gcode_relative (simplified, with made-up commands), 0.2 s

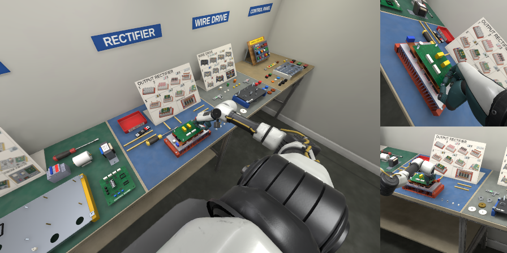R 428 -444 79, 7 3 -100, 88 47 8, 0, tips 18 36 105, 18 57 108, 7 45 63, -10 42 56, -22 42 51. Base. Head -39 48. Camera 52 -56 698, 52 -42 -75, -63 -77 0

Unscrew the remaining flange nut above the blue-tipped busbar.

G91 G1 X1.1 Y1.0 Z0.3 A0.1 B-0.2 C11.3 S0.0
